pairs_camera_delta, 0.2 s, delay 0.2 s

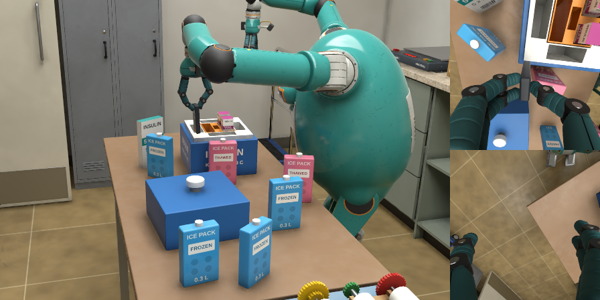R 107 -372 2199, -1 94 35, -24 33 -91, 126, tips 0 -75 146, 12 74 147, -12 74 147. L -90 -139 1702, 0 94 34, 96 -10 27, 9, tips 0 13 145, 12 -13 146, -12 -13 146. Base. Camera 1504, 1 -94 -34

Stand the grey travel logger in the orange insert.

R: position x=+0 y=+0 z=+0 rotation rx=-0.1 ry=+0.0 rz=+0.0 | L: position x=+37 y=-33 z=+85 rotation rx=-0.2 ry=+2.2 rz=+0.9 grip=-9 thumb thumb_x=+0 thumb_y=-14 thumb_z=-6 index index_x=+0 index_y=+10 index_z=-4 middle middle_x=+0 middle_y=+10 middle_z=-4 | base forward=+0 left=+0 turn_left=+0.0
